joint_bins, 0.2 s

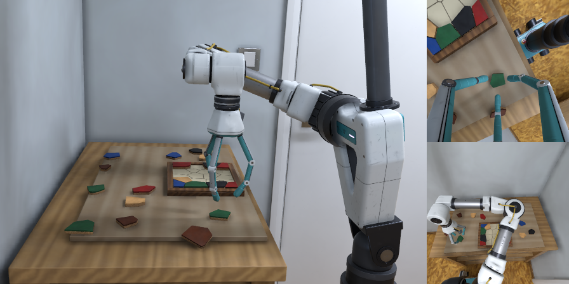R joints 119 31 -90 117 -71 91 147, 394 -18 76, 0 0 -100, -48 88 1, 52, tips 0 -33 200, 28 16 200, -28 16 199. Torso joints 213. Base. Camera 550 1040 476, -12 -96 -25, -99 11 4

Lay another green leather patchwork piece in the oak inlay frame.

128 128 128 128 128 128 128 77 128 128 128 128 128 128 128 128 128 128 128 129 128
